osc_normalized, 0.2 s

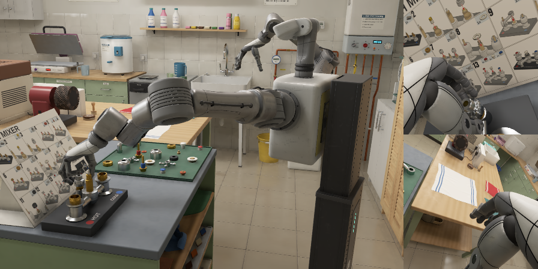R 445 -400 1238, 0 0 -100, 100 0 0, 104, tips 9 -10 133, 25 112 135, 7 113 135, -11 113 131. L 601 545 952, 5 -1 -100, -78 -62 -3, 37, tips 14 -24 134, 26 -77 135, 7 -77 135, -11 -43 71. Base. Camera -352 1360 1464, 49 -82 -28, -85 -52 2

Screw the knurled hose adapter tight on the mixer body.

[0.000, 0.000, 0.000, 0.000, 0.000, 0.000, -1.00, 0.000, 0.000, 0.000, 0.000, 0.000, 0.000, 0.000, 0.000, 0.000, 0.000, 0.000, 0.000, 0.008, 0.000, 0.001, -0.005, 0.008, 0.599, 0.28, 0.000, 0.000, 0.000, 0.000, 0.000, 0.000, 0.000, 0.000, 0.000, 0.000, 0.000, 0.000, 0.000, 0.000, 0.000]
